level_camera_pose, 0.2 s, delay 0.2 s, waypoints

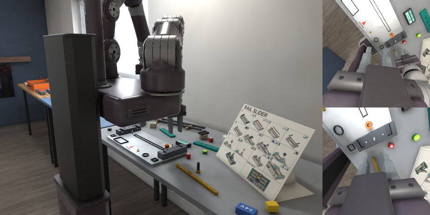R 64 411 1179, 1 100 1, 91 -1 40, 38. L -79 226 1286, -1 100 1, 99 1 -16, 26. Base. Camera 567, 0 24 97, 100 1 0
R516603545501600501591499540038 L480556572499600501599501484026 B500500500

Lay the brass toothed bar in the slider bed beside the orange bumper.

R523596532501600500598499521038 L491564563500600500598500521026
